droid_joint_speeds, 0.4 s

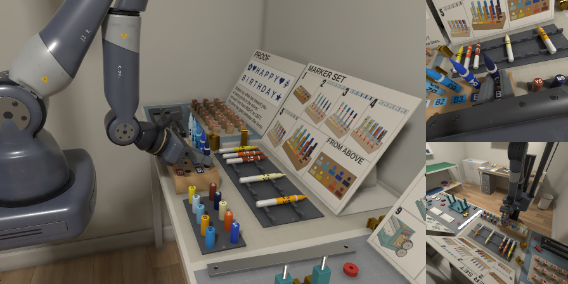R joints -5 48 137 -1 -65 0, 442 36 78, 86 8 -50, 9 -100 0, 14. Torso joints 501. Base. Camera 247 -653 441, 27 87 -41, 96 -29 2

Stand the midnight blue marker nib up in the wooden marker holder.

[0.00, 0.00, 0.00, 0.00, -0.01, 0.00, 0.76, 0.000, 0.000, 0.000, 0.000]
